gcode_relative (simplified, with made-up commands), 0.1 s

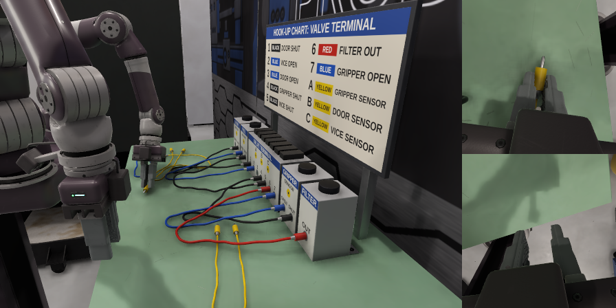R 250 -431 166, 1 0 -100, -18 -98 0, 30. L 293 57 26, -15 -40 -91, -93 36 0, 13. Base. Camera 345 -841 448, 23 91 -35, 97 -25 -1

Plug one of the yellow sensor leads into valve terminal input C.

T1 G91 G1 X-0.4 Y0.1 Z0.1
T2 G91 G1 X6.5 Y-2.0 Z18.9 A3.7 B-1.4 C3.1 S0.0
